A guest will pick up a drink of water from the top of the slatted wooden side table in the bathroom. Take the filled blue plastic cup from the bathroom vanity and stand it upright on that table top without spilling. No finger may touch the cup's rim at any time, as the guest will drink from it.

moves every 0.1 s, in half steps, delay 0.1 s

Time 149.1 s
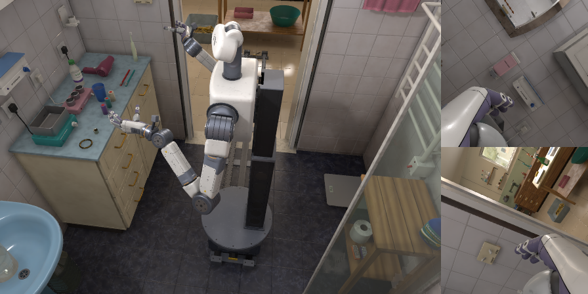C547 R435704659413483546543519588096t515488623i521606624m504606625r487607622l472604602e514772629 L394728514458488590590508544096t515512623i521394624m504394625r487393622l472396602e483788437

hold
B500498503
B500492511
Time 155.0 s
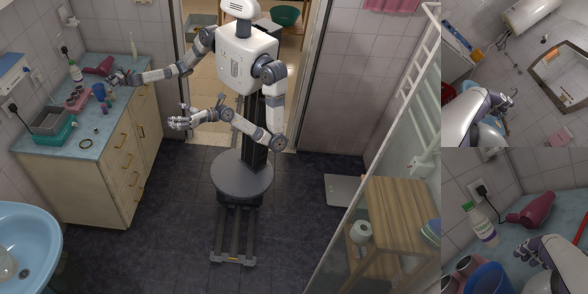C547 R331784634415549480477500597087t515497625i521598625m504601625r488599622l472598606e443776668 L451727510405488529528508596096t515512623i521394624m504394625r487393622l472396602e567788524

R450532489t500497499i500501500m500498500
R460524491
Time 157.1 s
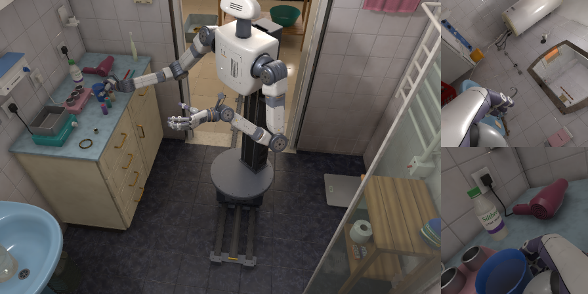C547 R320790631415549480477500597060t515506624i521581626m504582625r488579622l473590609e437774659 L451728510405488529528508596096t515512623i521394624m504394625r487393622l472396602e567788524

Rt500502500i501500500m500499500r500500499
Rt500509500i500498500m500497500r500499500
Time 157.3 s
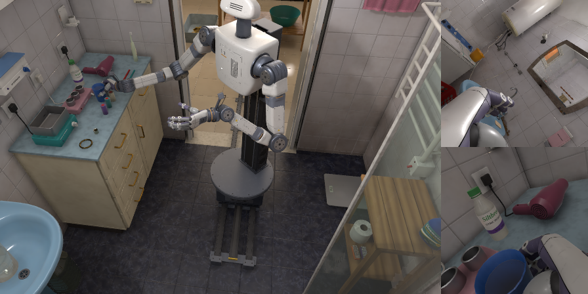C547 R320790631415549480477500597060t515506624i521580626m504583625r487579622l473590609e437774659 L451728510405488529528508596096t515512623i521394624m504394625r487393622l472396602e567788524

Rt501516499i500494499m500496499
Rt501519499i499491499m500496499r500498500l500499500
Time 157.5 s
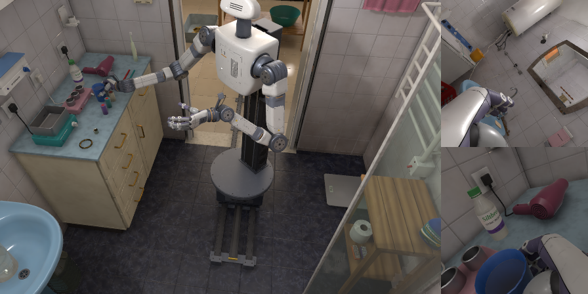C547 R320790631415549480477500597058t515508624i521580626m504581625r487579621l473590609e437774659 L451728510405488529528508596096t515512623i521394624m504394625r487393622l472396602e567788524

R500494500m500496499r500497500
R500482500t501519498i500489498m500494499
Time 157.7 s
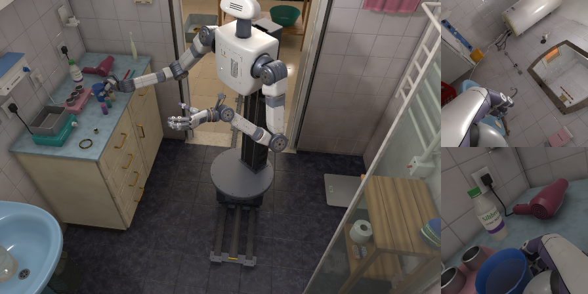C547 R320790631415549480477500597056t515509624i521580625m504581625r487579622l473589609e437774659 L451728510405488529528508596096t515512623i521394624m504394625r487393622l472396602e567788524

R501462498i500489499l500498500
R503442499r501496499e490488512
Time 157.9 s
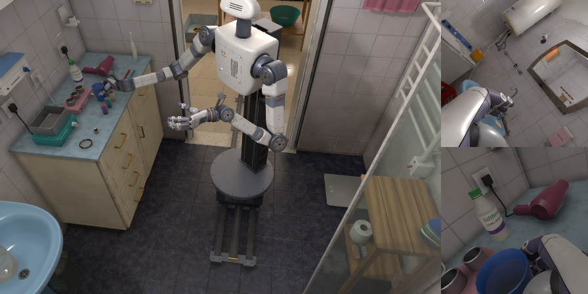C547 R320788631415549480477500597056t515509624i521580625m504580625r487579622l472589609e436774659 L451728510405488529528508596096t515512623i521394624m504394625r487393622l472396602e567788524

R509424497e488484516
R517408492500498500500
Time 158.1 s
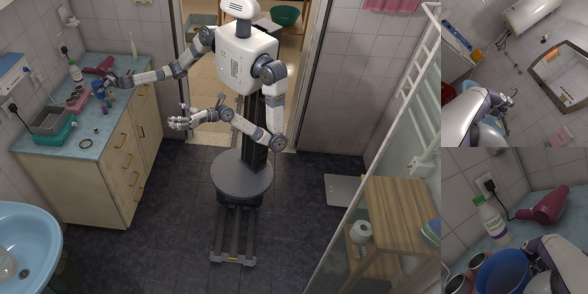C547 R320782631415549480477500597056t515509624i521580625m504580625r487579622l473587609e436773660 L451728510405488529528508596096t515512623i521394624m504394625r487393622l472396602e567788524

R531406484500496500500r500497500l500499500
R546414477500494500500
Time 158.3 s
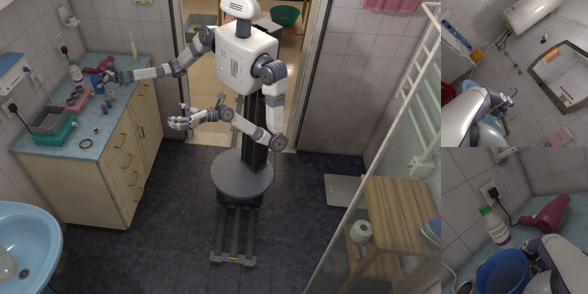C547 R322773630415549479477500597056t515509624i521580625m504580625r488578621l473587609e434771661 L451728510405488529528508596096t515512623i521394624m504394625r487393622l472396602e567788524

R563434469500494500500e509502513
R578454460499494502500t501519498r500498500l500499500e517508514
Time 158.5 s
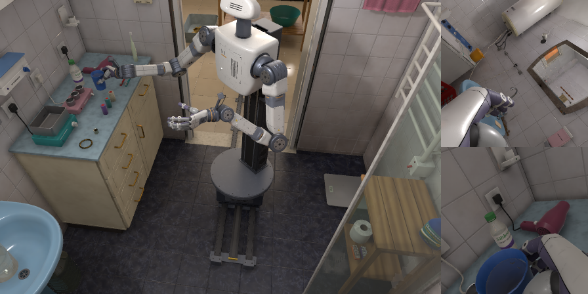C547 R329763627416549477474501597056t515509624i521580625m504580625r487579622l473586609e435771663 L451728510405488529528508596096t515512623i521394624m504394625r487393622l472396602e567788524

R584474459502494501500
R578486460500494500500
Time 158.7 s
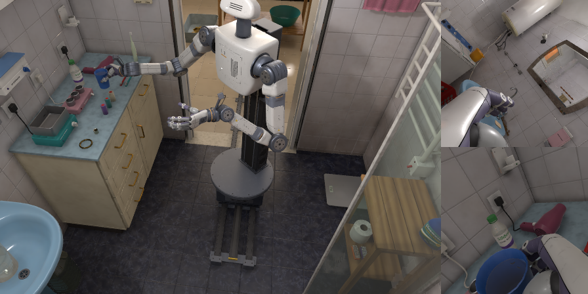C547 R338760622416548475472500596056t515509624i521580625m504580625r487579622l473585609e437772664 L451728510405488529528508596096t515512623i521394624m504394625r487393622l472396602e567788524

R564496467500494500500
R547500475l500499500
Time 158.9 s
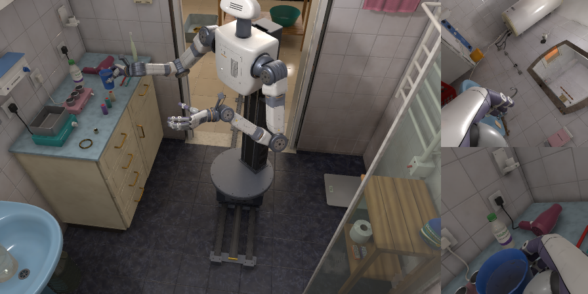C547 R344759620417549474471500596056t515509624i521580625m504580625r487579622l473585609e438773664 L451728510405488529528508596096t515512623i521394624m504394625r487393622l472396602e567788525

R529502485
hold
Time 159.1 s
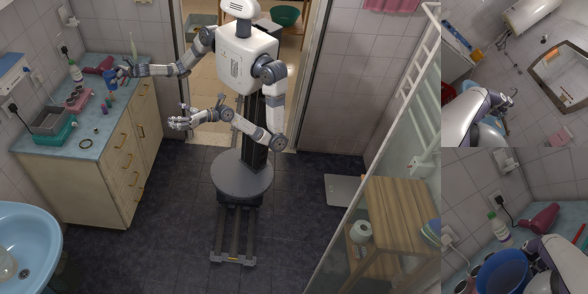C547 R348759617417548473470500595056t515509624i521580625m504580625r487579622l473585609e440775664 L451728510405488529528508596096t515512623i521394624m504394625r487393622l472396602e567788525

hold
Rl500499500
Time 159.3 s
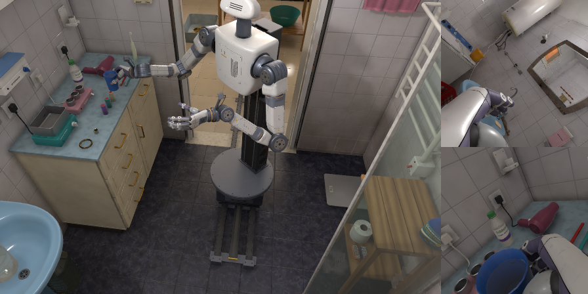C547 R349759617417548473470500595056t515509624i521580625m504580625r487579622l473584609e441776663 L451728510405488529528508596096t515512623i521394624m504394625r487393622l472396602e567788525

R502498501
hold
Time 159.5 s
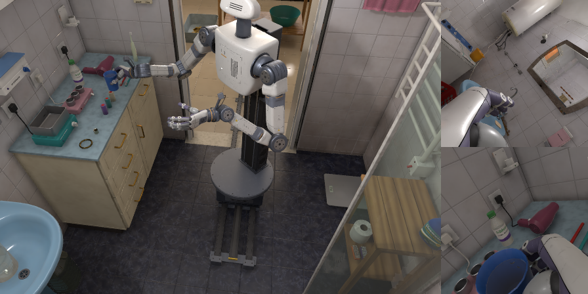C547 R349759617417548473470500595056t515509624i521580625m504580625r487579622l473584609e441776663 L451728510405488529528508596096t515512623i521394624m504394625r487393622l472396602e567788525

hold
hold
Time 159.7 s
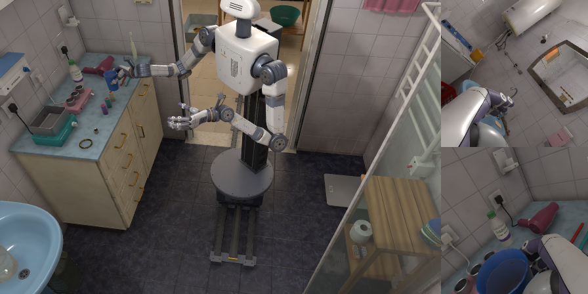C547 R349759617417548473469500595056t515509624i521580625m504580625r487579622l473583609e441776663 L451728510405488529528508596096t515512623i521394624m504394625r487393622l472396602e567788525

hold
hold
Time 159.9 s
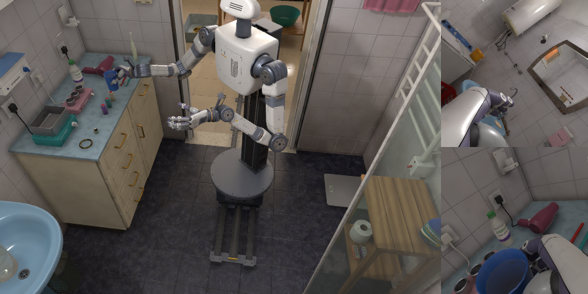C547 R349759617417548473469500595056t515509624i521580625m504580625r487579622l473583609e441776663 L451728510405488529528508596096t515512623i521394624m504394625r487393622l472396602e567788525

hold
B500500502
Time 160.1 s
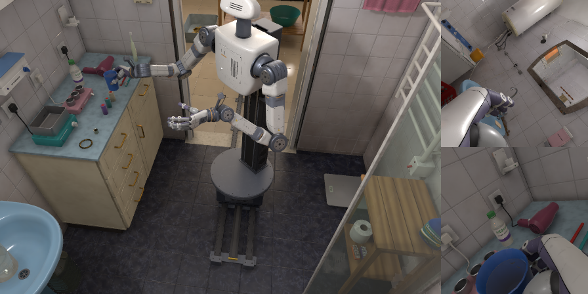C547 R349759617417548473469500595056t515509624i521580625m504580625r487579622l473583609e441776663 L451728510405488529528508596096t515512623i521394624m504394625r487393622l472396602e567788525

B500500506
B500500511
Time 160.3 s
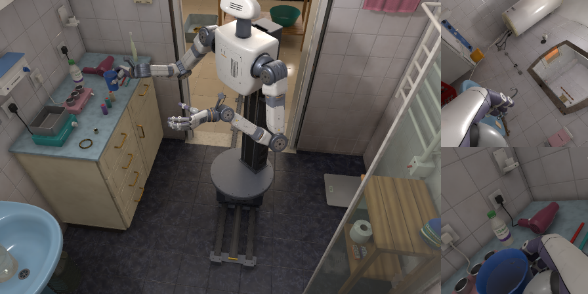C547 R349759616417548473469500595056t515509624i521580625m504580625r487579622l473583609e441776663 L451728509405488528527508596096t515512623i521394624m504394625r487393622l472396602e568788525

B500499515
B500499520
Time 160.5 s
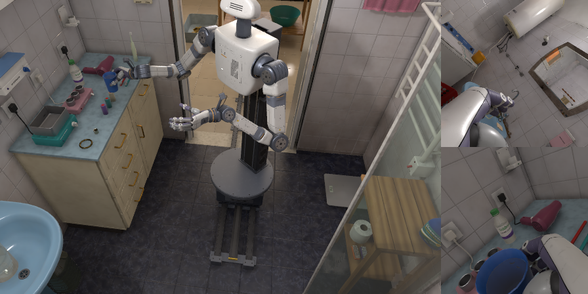C547 R348759613417548471467500595056t515509624i521580625m504580625r487579622l473583609e440776662 L453728508404488526526508596096t515512623i521394624m504394625r487393622l472396602e568788525

B499500525
B499500530
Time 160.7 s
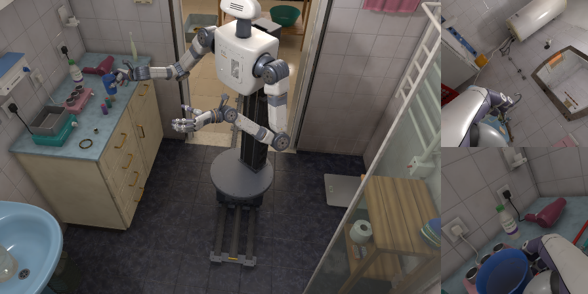C547 R348760607418549469464500593056t515509624i521580625m504580625r487579622l473583609e438776659 L456728505403488523522508597096t515512623i521394624m504394625r487393622l472396602e570788526

B500500534
B500500538
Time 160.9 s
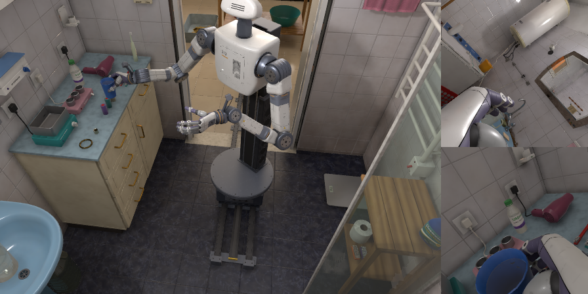C547 R349759596420548464459500591056t515509624i521580625m504580625r487579622l473583609e435776652 L463727501402488517516508598096t515512623i521394624m504394625r487393622l472396602e576788529

B500500543
B500500547
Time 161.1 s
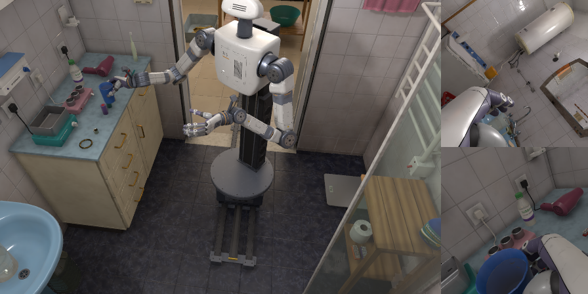C547 R349759587422548460455500589056t515509624i521580625m504580625r487579622l473583609e434776649 L468728497402488513512508599096t515512623i521394624m504394625r487393622l472396602e579788530

B499500551
B499499554
